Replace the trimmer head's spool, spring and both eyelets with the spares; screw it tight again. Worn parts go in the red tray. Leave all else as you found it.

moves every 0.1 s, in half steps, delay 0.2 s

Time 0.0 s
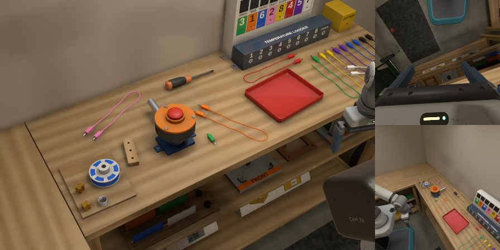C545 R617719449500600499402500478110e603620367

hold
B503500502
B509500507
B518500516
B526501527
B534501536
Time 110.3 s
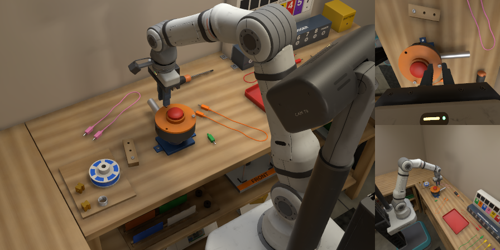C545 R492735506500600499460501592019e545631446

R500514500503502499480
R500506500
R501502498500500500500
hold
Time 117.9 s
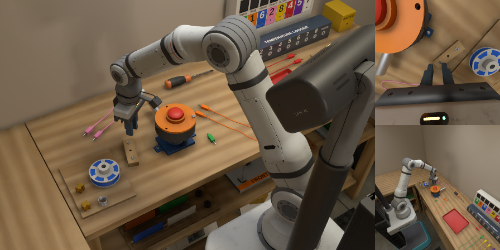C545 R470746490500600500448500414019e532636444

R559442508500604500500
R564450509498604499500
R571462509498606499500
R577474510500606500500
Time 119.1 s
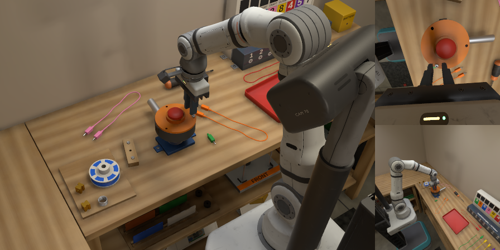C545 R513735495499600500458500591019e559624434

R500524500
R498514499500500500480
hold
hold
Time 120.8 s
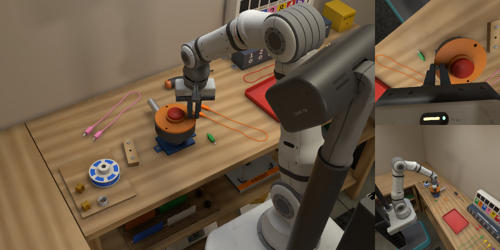C545 R513740496499600500405499470009e557625437

R505496496501380498500
R505496496499382497500
R505496496499382497500
R504498498499380497500
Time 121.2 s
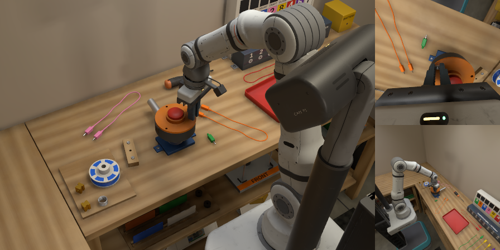C545 R513740496499600500462500408009e557625436

R504498498499380497500
R504498498499380497500
R504498498500382500500
R503498499500390500500
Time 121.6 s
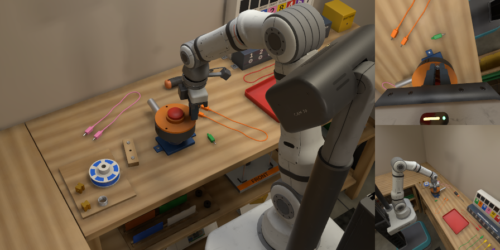C545 R513740495500600500546500411009e557625436

R503498499500430500500
R503500499501472498500
hold
hold
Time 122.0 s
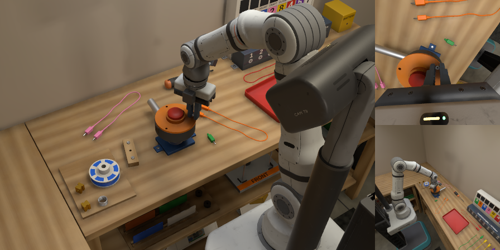C545 R513739495500600500590500455009e557625436

R503496499
R503494499
R503488499
R500480500
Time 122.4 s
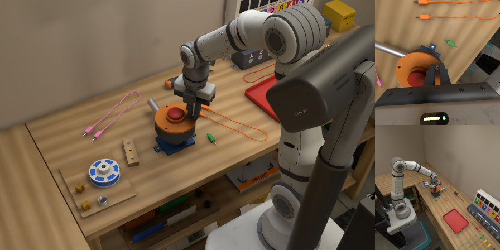C545 R513739495500600500590500456009e558624436

R499468502500504500500
R494460498500510500500
R476458493499522502500
R454462486499536502500
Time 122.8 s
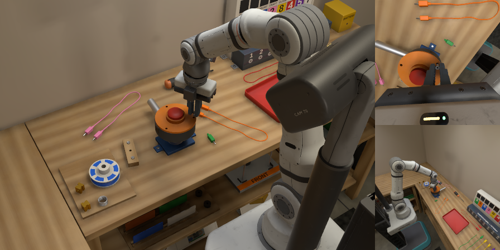C545 R513734495500600500589500454009e560623433

R423476478498552499500
R400494470498564499500
R390512468499568502500
R392528467499570502500
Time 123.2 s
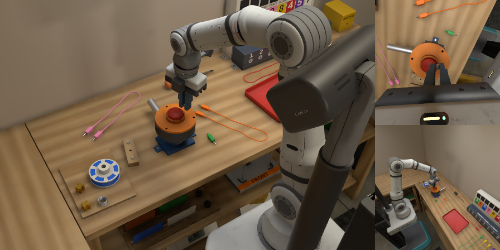C545 R501728492501600500571499430009e555624433

R400552470499572502500
R408572473499570502500
R420584476501566503500
R435588479501560503500
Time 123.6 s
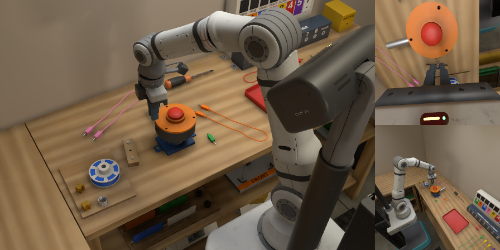C545 R479736485501600499527499404009e540630438

R457582486502544501500
R474568492500526500500
R489546498499512502500
R498526499
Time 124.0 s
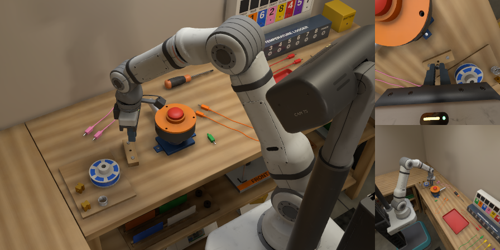C545 R467753481501600500490500401009e527638442

R501512498
hold
R500500500
hold
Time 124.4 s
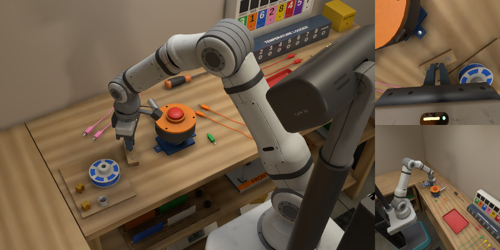C545 R466758481500600499487499401009e526639443

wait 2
R499500502
R499504502
R499508502
R499510502
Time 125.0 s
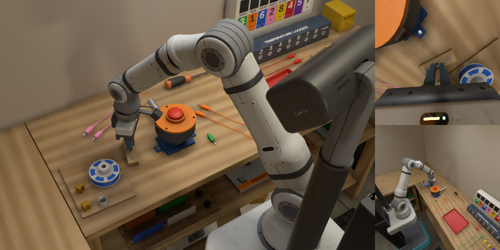C545 R466759481500600499487499401009e526639444

R499508502
R500508500
R500508500
R500508500
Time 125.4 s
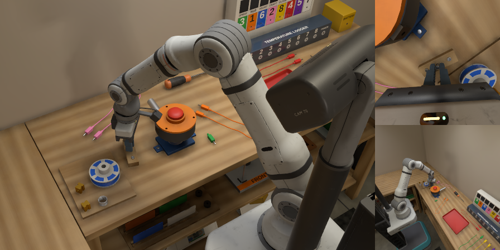C545 R466761481500600499487499401009e525640444

R500508500
R500508500
hold
R500502500
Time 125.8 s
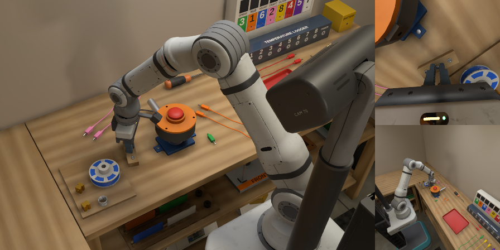C545 R466762481500600499487499401009e524641445

hold
hold
R501500498500500500510
hold
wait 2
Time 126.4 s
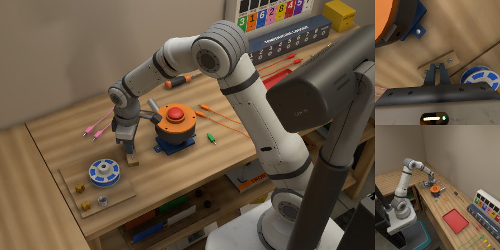C545 R466763481500600499487499401018e524641445

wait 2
R500494500
R500484500
R500466500500502500540
R503448502500508500500
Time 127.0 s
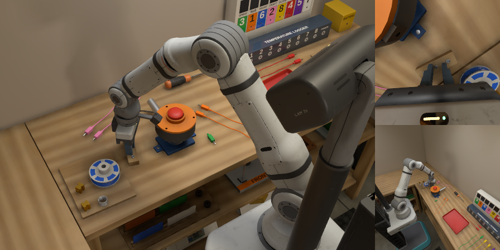C545 R466762481500600499487499401019e524641445

R509430504500518500500
R519416508503532499500
R533410512501544498500
R547408517500550500500
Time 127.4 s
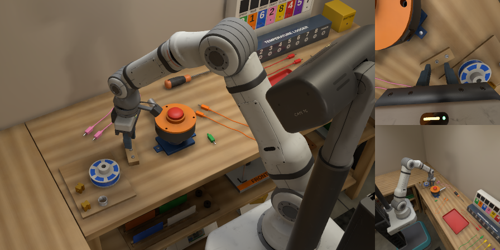C545 R467750482500600500478500403040e531635441

R563420525500554500500
R580446531500556500500
R591472536500554500500
R599488539500552500500
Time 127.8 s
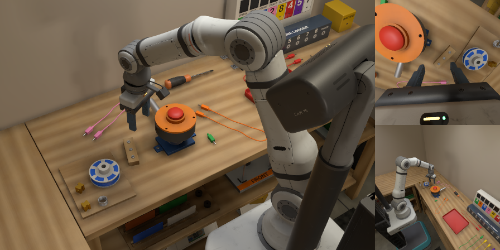C545 R478732486500600500443500418059e545628436

R588494534500544500500
R561496524498530499500
R532498514499516497500
R513502506501506498500
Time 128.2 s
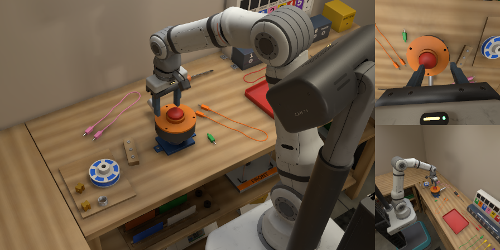C545 R497729494499600500418500442059e554625435

hold
hold
hold
R500506500500502500500
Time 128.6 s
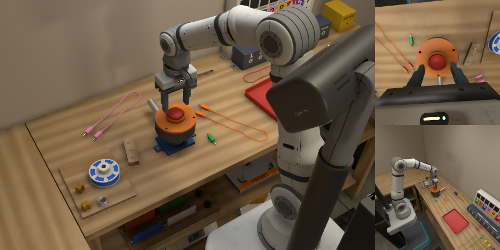C545 R500729495500600500416500446059e554625435

R500516500
R502528501500502500500
R502534501500502500500
R500526500
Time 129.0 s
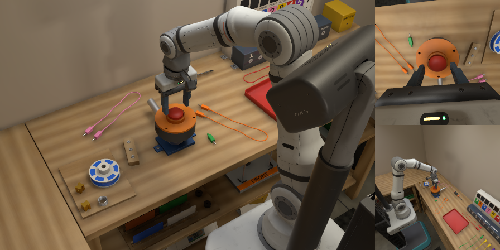C545 R500733495500600500415500447059e553625436

R500516500
hold
R500502500
R500500500500500500460
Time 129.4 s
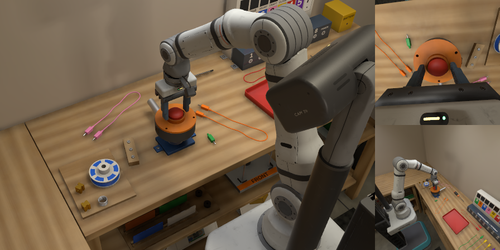C545 R500737495500600500415500448059e552626438

R500500500500500500460
R500498500500500500460
R500498500500500500460
R500500500500500500460
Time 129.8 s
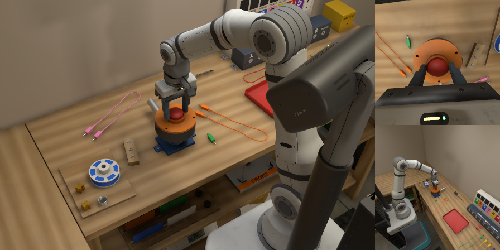C545 R500737495500600500415500448046e552626438

R500500500500500500490
R500500500500500500490
R500498500500500500490
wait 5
R500488500
R501474498
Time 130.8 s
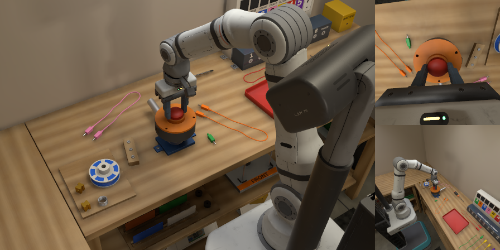C545 R500737495500600500415500448045e552626438

R499454494
R496442488
R489450462
R480470432
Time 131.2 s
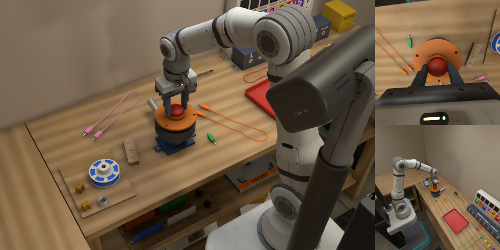C545 R500730494500600500415500448045e555625434

R471494402
R464510388
R466528391
R473546407
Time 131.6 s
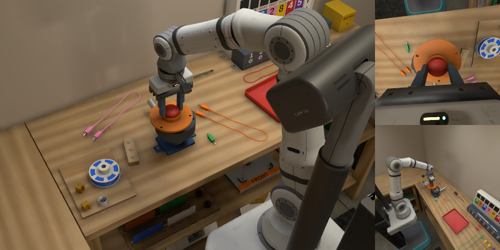C545 R495725478501600501415501448045e558622425

R482576437
R490600467497502501500
R494608487
R499600494499500502500
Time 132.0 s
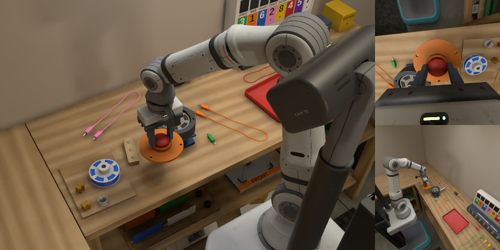C545 R490738461501600501415501448045e552624425

R501578496
R501556498
R500534500
R502518501500500500512
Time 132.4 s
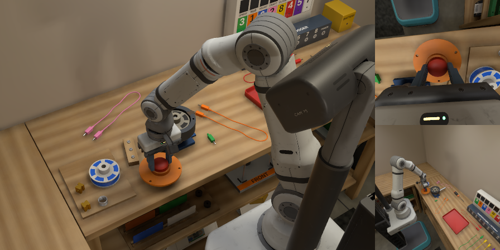C545 R490757460500600500414500448045e541628431

R502506501
hold
hold
hold
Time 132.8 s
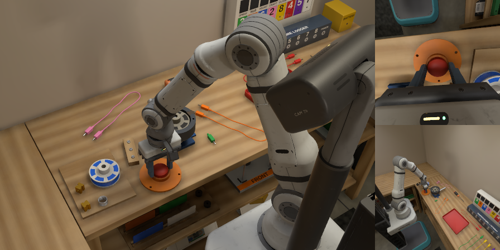C545 R490761460500600500414500448057e539629432

hold
R500488500
R500472500500500500487
R502448504
R504430515
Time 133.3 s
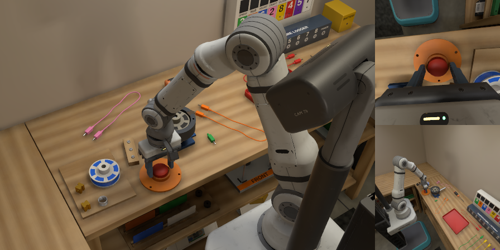C545 R490759460500600500414500448057e541628431

R510414533
R515412550
R524430573
R529456594
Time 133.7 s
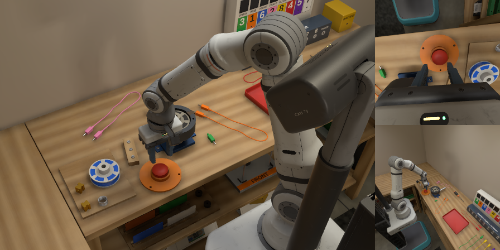C545 R491744465500600500414500448044e552624427

R530478606
R531492605
R525498581503500499500
R517500554
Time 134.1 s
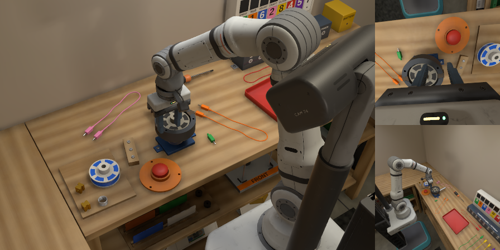C545 R497735485500600499414499448044e553625434

R508500524
R502500508
hold
hold
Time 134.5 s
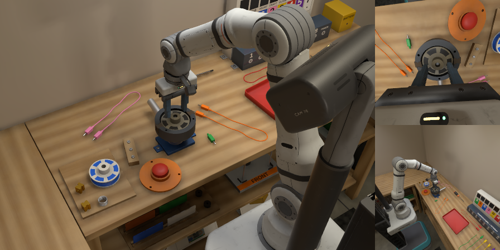C545 R500735495500600500414500448044e553626437

R498508499
R498516499500498500500
R498528499
R499534502
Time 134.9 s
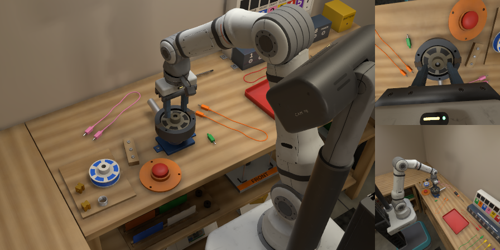C545 R500736495500600500415500448044e552626438

R499528502
R500516500
hold
hold
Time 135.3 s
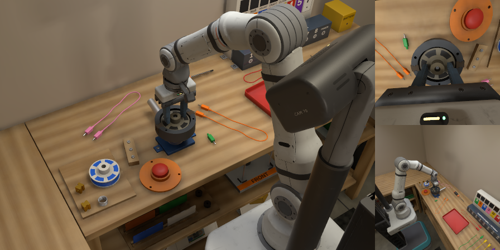C545 R500742495500600500415500447044e550627440

R500500500500500500460
R500500500500500500460
R500500500500500500460
R500500500500500500460
R500500500500500500467
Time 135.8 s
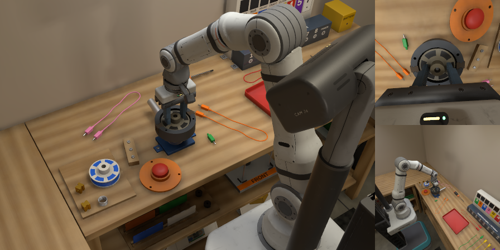C545 R500742495500600500415500447033e550628440

hold
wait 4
R501488498
R501474498
R500454500
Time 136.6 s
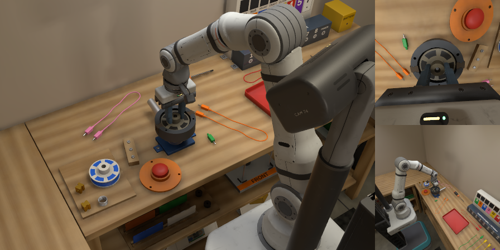C545 R500742495500600500415500447030e550627440

R502440501
R512436508
R526444515
R553464533
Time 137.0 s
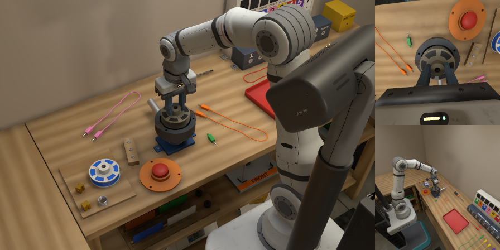C545 R501730495500600500415500447030e554625435

R576484548
R594500557
R602508560499500497500
R605514562
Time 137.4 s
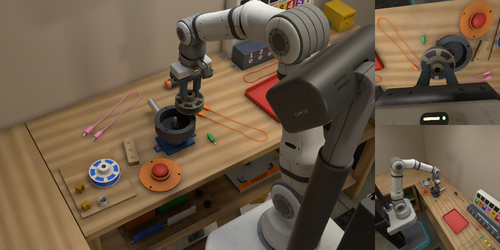C545 R515726505499600500415499447030e560624436

R605518562
R605522562
R605526562
R605528562
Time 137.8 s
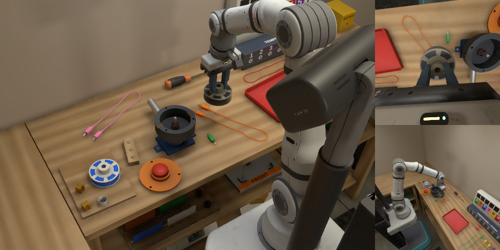C545 R537729518500600499415499447030e565625442

R604528564
R605526562
R605526562
R604526564
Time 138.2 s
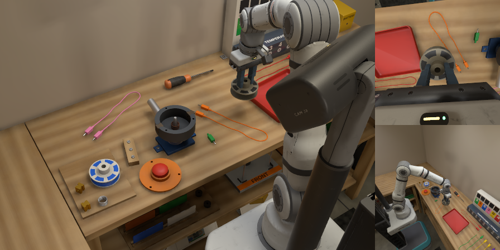C545 R559735531500600499415499447030e570629452

R604528564501498498500
R604528564
R603528561
R597530560
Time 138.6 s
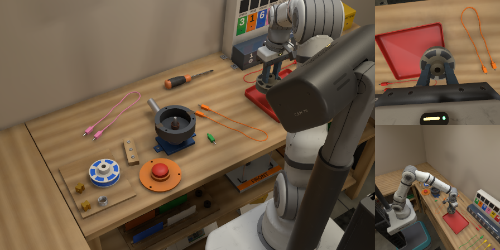C545 R581741544500600499415499447030e578635465

R587534553
R561544538
R533552522
R512552511
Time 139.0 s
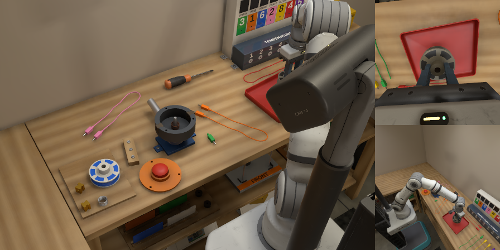C545 R599748555500600499415499447030e586644475

R503546502
R501530498
R500514500500500500514
R500504500
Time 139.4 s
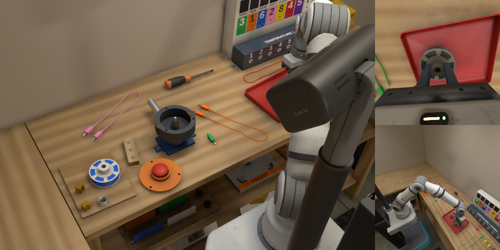C545 R601758556500600500415500447030e588648480

hold
hold
hold
hold
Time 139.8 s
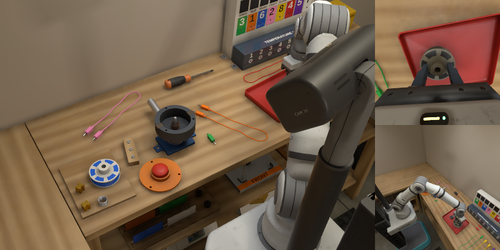C545 R601758556500600500415500447044e588648480

R500490500
R498478499500500500496
R490460493
R477452487
R452454471
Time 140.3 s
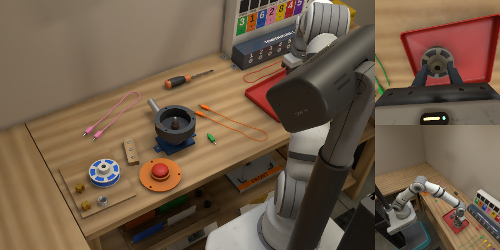C545 R600754556500600500415500447040e587646478

R428466457
R408476444
R398480440
R397482439
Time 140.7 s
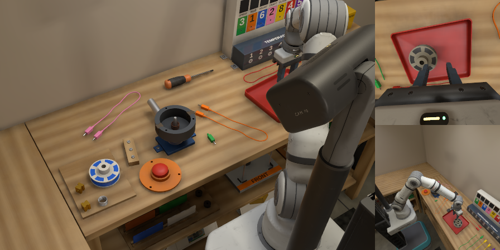C545 R586746547500600500415500447040e580638469

R397482439
R397482439
R397482439
R397482439
